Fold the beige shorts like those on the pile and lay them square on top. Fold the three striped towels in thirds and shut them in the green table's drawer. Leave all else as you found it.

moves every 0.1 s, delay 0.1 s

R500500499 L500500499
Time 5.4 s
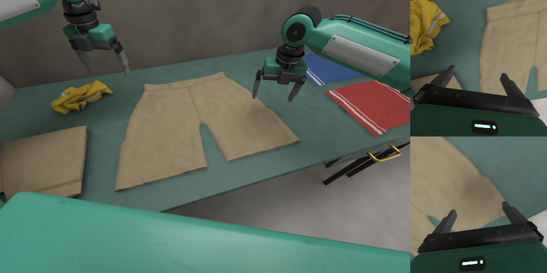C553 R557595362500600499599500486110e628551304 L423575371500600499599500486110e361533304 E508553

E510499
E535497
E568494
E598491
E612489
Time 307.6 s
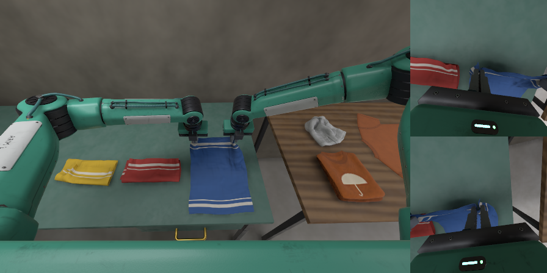C550 R532643364500599517600500501009e606541326 L488643364500598518600500501002e401573328 E500550

hold
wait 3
R501504500502500500500 L501504499502500500500
R501508500504500500500 L502508500503500500500
R502512500506500500500 L502512500505500500500
R502514501508499501500e503513500 L502515500508500500500
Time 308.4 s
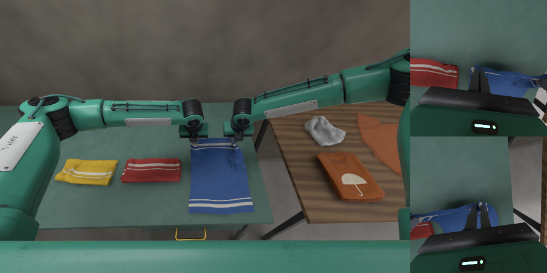C550 R532645365500598521600500501009e606542326 L488645364499598520600500501002e401574328 E500550

R502516501510500500500e510522498 L503516500510500500500
R503516500511500500500 L503515499511501500500
R503514495511500500500 L503514494511501500500
R503512489512500500500 L502513489512500500500
R502511484512500500500 L503511484512500499500e502509498
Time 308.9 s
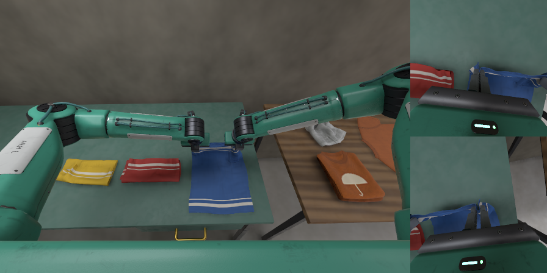C550 R534653364500592538600500501009e609551325 L490653363499592538600501501002e402578327 E500550

R502510482512500500500 L503510482512500499500
R503509482511500500500e510526494 L503509482511500500500
R503509483510500500500e513532491 L502509482510500500500
R502509484510500500500e509528493 L502509482509500500500
R501508483510501501500e503521496 L501508483509500500500
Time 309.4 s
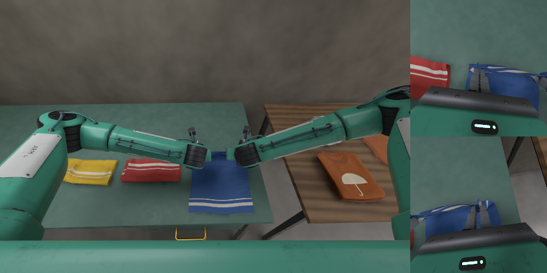C550 R535658355500583556600500501009e614563322 L491658354500583557600500501002e403585326 E500550

R501509482510500500500e501522496 L500509483510500500500
R501509483510500500500e504527493 L501509484510500500500
R501510484509500500500e506533489 L502510483509500500500
R501510484508500500500e504528491 L501511484507500500500
R501511484507500500500e498521495 L500511485507500500500
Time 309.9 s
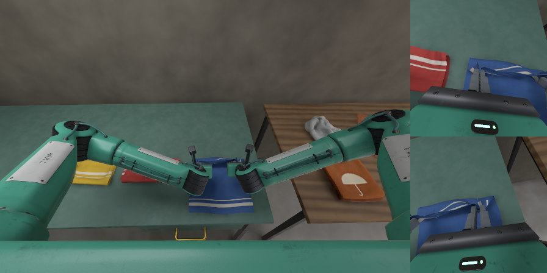C550 R535663346499572569600500501009e616577319 L492663346499572570600500501002e406593325 E500550

R500512485507500500500e497521495 L500512485507500500500
R500512487506500500500e501524491 L500512486506500500500
R501510489505500500500e504524488 L500510489505500500500
R501508492504500500500e503518490 L500508492
R500505494503500500500 L500505495502500500500
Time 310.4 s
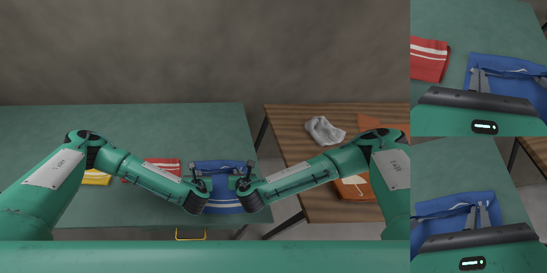C550 R536668340499564577600500501009e616589315 L492669339499564577600500501002e410600322 E500550

R500503497 L500503497
hold
hold
hold
R501502499501500500505 L498503499501500500510
R502504498502500500515 L497505498502500500522
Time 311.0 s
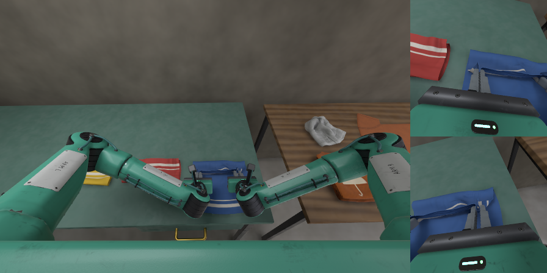C550 R536670339499563578600500501009e617592313 L492670338499563578600500501002e411602322 E500550

R504505497 L495505497
R505503496500500500520 L495502496501500500520
R506502493 L494501493
R505500489e508505492 L495501489
R503498482499500500500 L497499482498500500500e500502499
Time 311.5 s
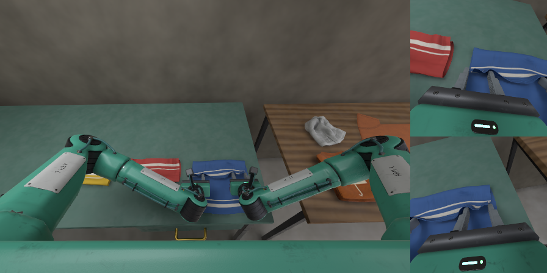C550 R538671337499562579600500501044e618593311 L490671336499562579600500501044e409603320 E500550

R501496476498500500500 L500496475497500500500e502503499
R501496473497500500500 L501495473497500500500e504505498
R500497472497501500500 L501497472497500500500e504508497
R501497473497501500500e505512489 L502497473e505509497
R501497474498500500500e509516483 L502497474498500500500e506509496
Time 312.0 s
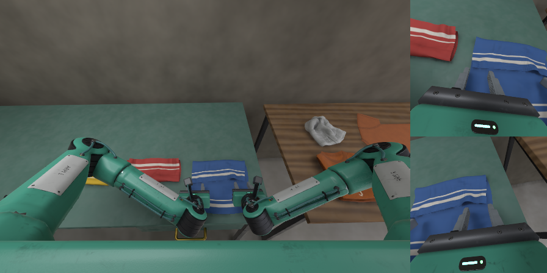C550 R539669324499565576600500501044e621596308 L490669323499565576600500501044e410605319 E500550

R502497474498500500500 L502497474497500500500e506510495
R501499474498500500500 L502498474497500500500e507510495
R500500474498500500500 L501500474498500500500e508511495
R500502474497500500500e503515486 L501502474498500500500e508512494
R500503477e506518480 L501504477498500500500e507512494
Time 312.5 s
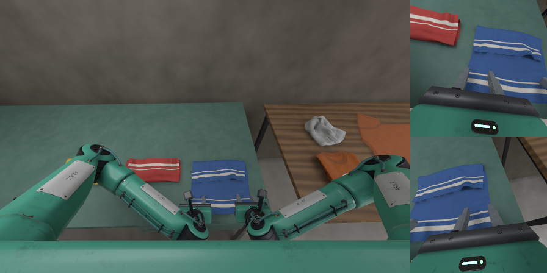C550 R540668310499569573600500501044e623602302 L491668310499569573600500501044e414611317 E500550

R501504480498500500500e504514485 L501504480498500500500
R500503486e501508493 L500503485
R500503490 L500502491
L500502495
hold
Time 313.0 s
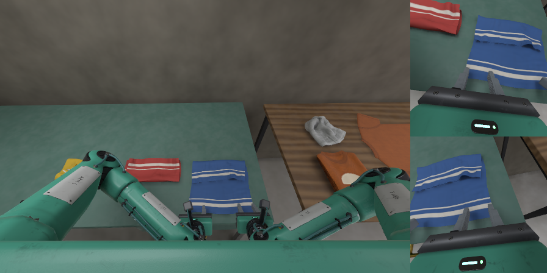C550 R540669302499571571600500501044e625609296 L491669302499570571600500501044e416616315 E500550

hold
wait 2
R500503498 L501503500
R500506496e502506492 L502506501
R500508496e503508488 L501508501
R500509497e503507489 L500509500
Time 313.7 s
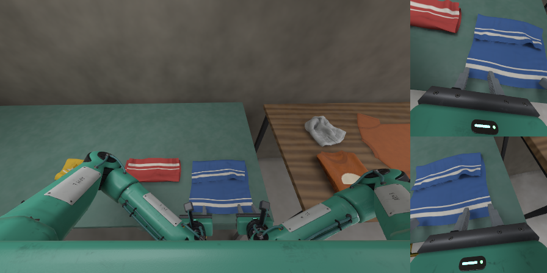C550 R540670302499570571600500501044e625610294 L492671302499570571600500501044e417616314 E500550

R499509499e501505493 L500508500
R500508500 L500507499
hold
L499503499
L500503500499500500500
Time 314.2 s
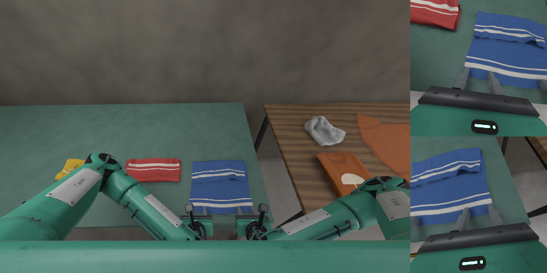C550 R540674302499570571600501501044e626612291 L492674303499570571600500501045e417617314 E500550

hold
hold
R499502499500500499494 L500503499500500500494
R498502499500500499490 L501503499500500500490
R497502499499500500490 L501503499499500500492
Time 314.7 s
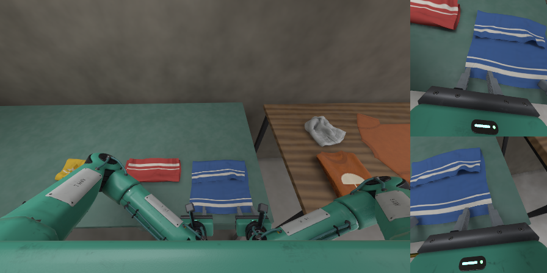C550 R540674302499570571600500501036e625613291 L492674303499570571600500501035e417617314 E500550

R498502499499500500490 L501503499499500500490
R498502499 L502503499
R498502499500500500490 L502503499500500500490
R498502499500500500490
R499502499500500500490 L501503500499500500492
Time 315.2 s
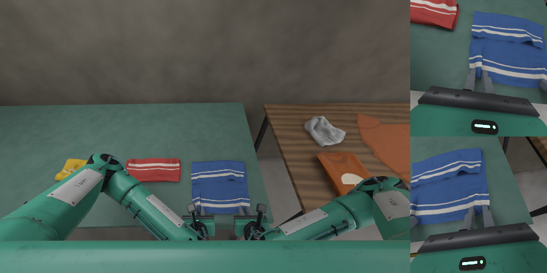C550 R538674302499570571600500501015e624613292 L493674303499570571600500501016e418618313 E500550

R499502499499500500493 L501503500499500500492
R499502499 L501503499499500500495
R498502500500500499495 L502503499500500500495
hold
R499502499
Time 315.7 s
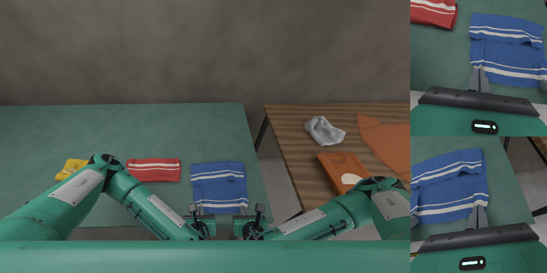C550 R537674302499570571600500501002e623614292 L494674303499570571600500501003e419618313 E500550

R500502499 L500503499
hold
hold
R500499500498500500500 L500500500497500500500
R500496501495500500500 L500497501495500500500
R500492503493501500500 L500493502493500500500
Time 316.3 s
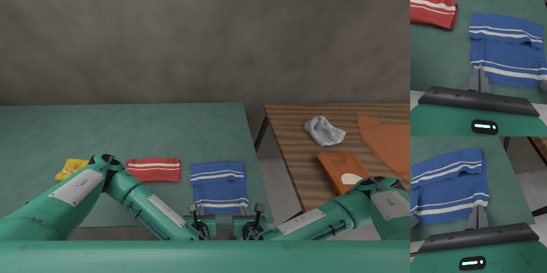C550 R537674302499571570600500502002e623614292 L494674303499571570600500501003e419618313 E500550

R500489503491501500500 L499490503491500500500e491488507
R500487505489500500500 L499488504489500500500
R501485507488500500500e507479511 L500486506488500500500
R501485508488500500500e506478512 L499486507487500500500
R500487508487500500500 L499487508487500500500
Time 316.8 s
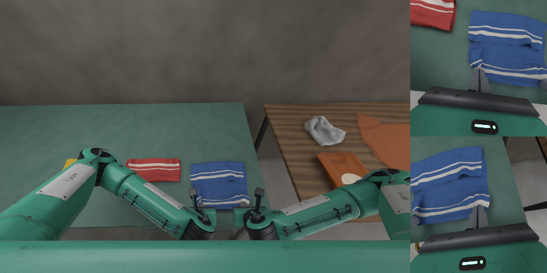C550 R537668304499582557600500501002e626607296 L494668305499582557600500501003e414612316 E500550

R500488509487500499500 L499488509487500500500
R500488511487500499500 L499488510488500500500
R500488512487500500500 L499489511488500500500
R500489513488500500500 L499490512488500500500e490484506
R501491514488500500500 L499491513487500500500
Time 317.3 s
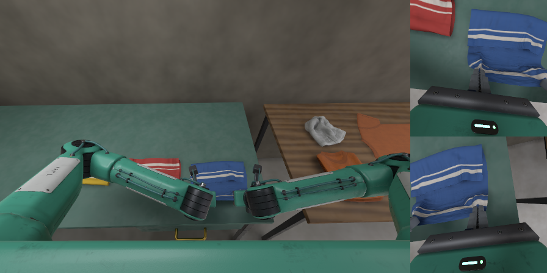C550 R537660310499593536600500501002e629596300 L494661310500593536600500501003e407605318 E500550

R500492514487500500500e500480510 L499492514487500500500
R500493514487500499500e499483510 L499493514487500500500
R500494515487500499500e497487509 L499494514488500501500
R501495515487500499500 L499495515488500501500
R501495517487500500500 L499496515487500500500
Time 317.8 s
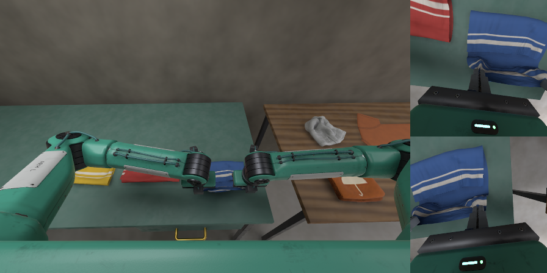C550 R537656318500599513600500501002e629587305 L494656318500599513600500501003e403598320 E500550

R500497517487500500500 L499497516487500500500
R500498516488500499500 L499498516488500500500
R501500516488500499500 L499499516488501500500
R501502516487500500500 L499501516488501500500
R501503517487500500500 L499503515488500500500
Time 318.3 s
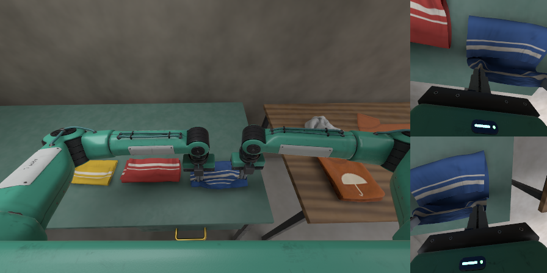C550 R537654327500599489600500501002e626584309 L494654327500599489600500501003e402596321 E500550

R501503517488500499500 L498504515487500501500
R501504515488500499500 L498505515487500501500
R501505515488500500500 L498505515488500500500
R501506515487500500500 L498506514488500500500
R501507514487500499500 L498507513488500501500
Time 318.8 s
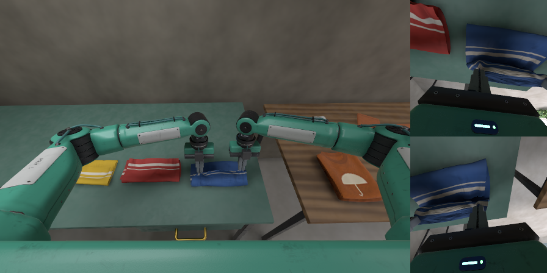C550 R537655336499594466600501501002e619586314 L494656335501594465600499501003e407597323 E500550

R501509513488499499500 L498509513488501501500
R501511512488499499500e478504512 L498510512488501501500
R502512511487500499500e477506511 L499511511487501501500
R502512511487500499500 L498512510487500501500
R502513509487500499500 L498513509488500501500
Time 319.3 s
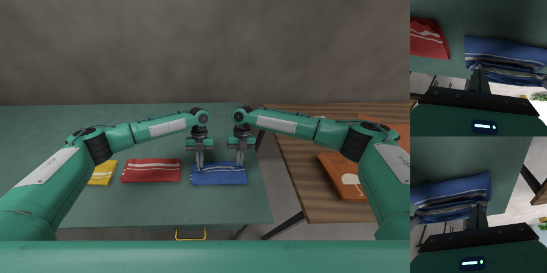C550 R537659344499583444600501501002e608589320 L494660343501583444600499501003e416599324 E500550

R501513507488499499500 L498513508488501501500
R501513507488499498500 L498513507488501501500
R502514506488499498500 L498513506488501501500
R502513504489499499500 L498513504489501501500
R502511502491500499500 L498511502491501501500
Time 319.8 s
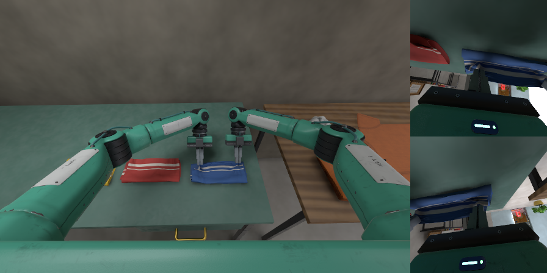C550 R537665349500568426600501501002e594595323 L494666347502568426600499501003e430603325 E500550

R502509501493500499500 L498508501494501501500
R502507500495499499500 L498506500496500501500
hold
hold
hold
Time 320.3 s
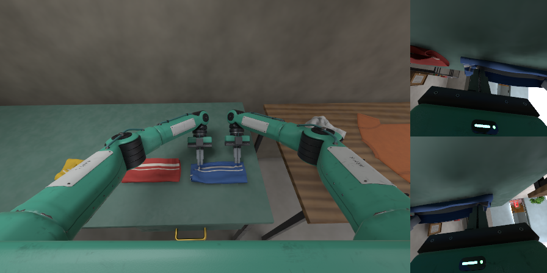C550 R537669350500559419600501500002e585599324 L494669349502559419600499502003e439605324 E500550

R502502500500499499510 L499503501500501501504
R502503503500499499522 L498503504500501501521
R504504504501500499500 L496503504501501501500
R505503505502500499520 L493502504501501501520
R506501506502500500500 L492502505502501501500
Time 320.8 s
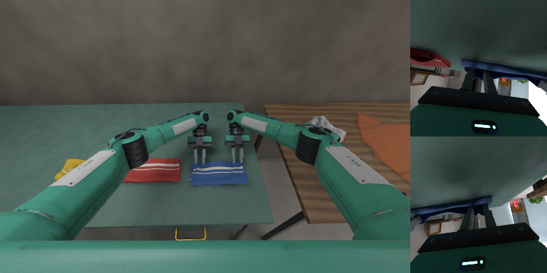C550 R538670352500559419600500501024e583599325 L493670350501559419600500502024e441604324 E500550

R505500508503500500500 L494501508504500500500
R503499514506500500500 L496499514506500500500
R501497519508500500500 L498497520507500500500
R500495518509500500500 L500495519508500500500
R499494514509500500503 L500493515510500500503e494487507
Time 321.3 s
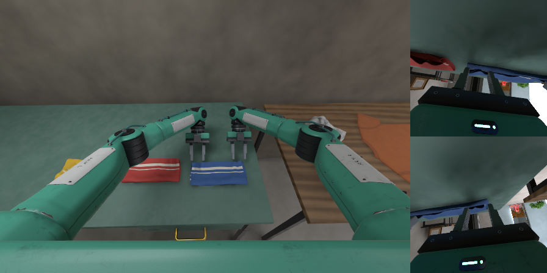C550 R540669359500565424600500501044e583597326 L490669357501565424600500501044e443601326 E500550

R500490509510500499500 L499490511511500500500e482487507
R500486504511500500500e522484502 L500486507511500500500
R500484502510500500500 L501485503510500500500
R500484501509500500500 L501484502508500500500
R499487501507500500500 L500487501506500500500
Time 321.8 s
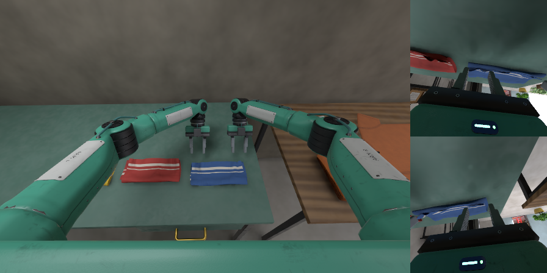C550 R540663364501578437600500501047e591589327 L491663363500578437600500501047e433595329 E500550

R500491500504500500500 L500491500504500500500
hold
R500499499 L500499499
hold
hold
L500500499 B497498500
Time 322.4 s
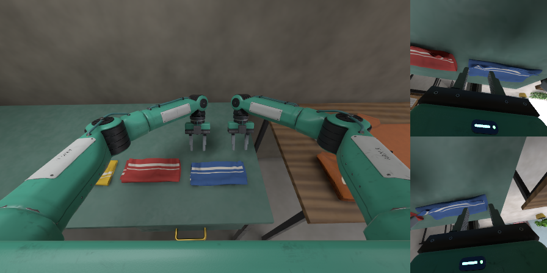C550 R540659364501582443600500501047e595587326 L491659363500582443600500501047e429593329 E500550

B489494500
B478488501
L501498497501500500500 B466482502
B456476502
B450473502
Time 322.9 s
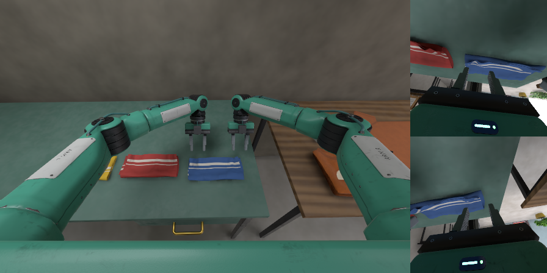C550 R540659363501582442600500501047e596586325 L491659363500582442600500501047e429593328 E500550

B446470502
B445470503
B445470503
L500500498 B450473502
B457477501
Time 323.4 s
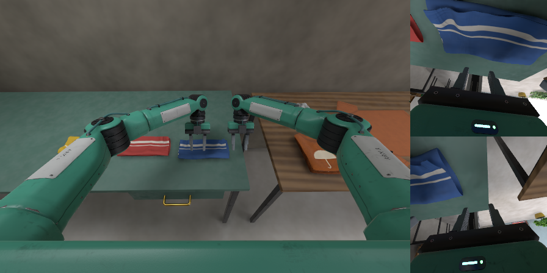C550 R540659364501582443600500501047e595587326 L491659364500582443600500501047e428593329 E500550

B465481501
B476487501
B487493501
hold
hold
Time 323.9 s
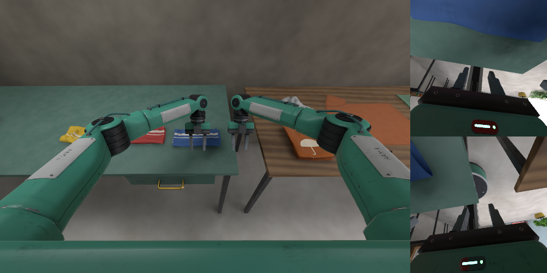C550 R540659365501582443600500501047e595587327 L491659364500582443600500501047e428593330 E500550

hold
hold
hold
R499500499501500500500 L499499496501502500500
R499500500 L497498494502504501500
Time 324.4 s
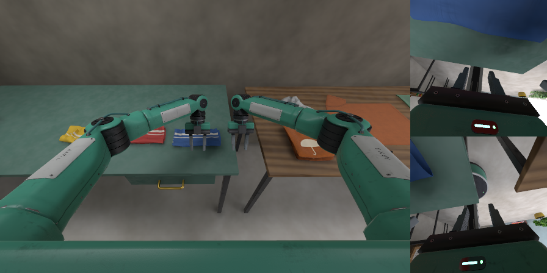C550 R540659364501582443600500501047e595587326 L491659363500582443600500501047e429593329 E500550

R499499500502500500500 L496496490504507501500
R498499501504500500500 L496495487505509502500
R497499501504501500500 L495494485506511502500
R497499501504501500500 L493494484507513502500
R498499502505500500500 L493495483508514502500
